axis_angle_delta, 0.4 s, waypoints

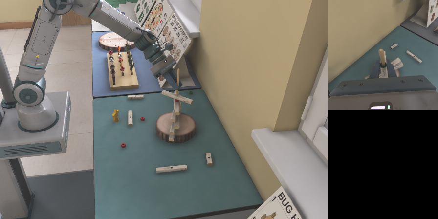R 640 -62 238, 53 -48 -70, -66 -75 1, 19. Camera 384 -1112 910, 15 79 -59, 98 -18 2

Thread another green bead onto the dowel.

position: 0.0 0.0 -3.0; rotation: 0.80 -0.51 0.31 0.1; gripper: 3.2
